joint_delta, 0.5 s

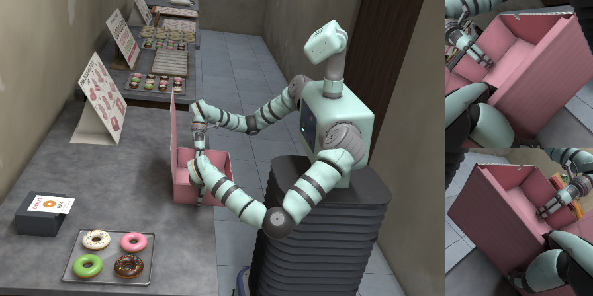R joints 34 31 -13 102 104 -111 -16, 465 -152 824, 5 1 -100, 3 100 1, 14, tips 13 39 103, 17 66 105, 3 66 104. L joints 46 37 -34 96 106 -95 -18, 470 100 816, 0 3 -100, 5 100 3, 35, tips 13 -16 105, 18 -63 106, 3 -63 105. Torso joints 214. Base. Camera 613 1311 1676, -14 -87 -47, -99 9 13

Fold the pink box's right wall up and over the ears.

R503500499499500500502486t503522489i500484497m500495499 L498498496496490500497501t500500500i500500501m500500500 B500500500
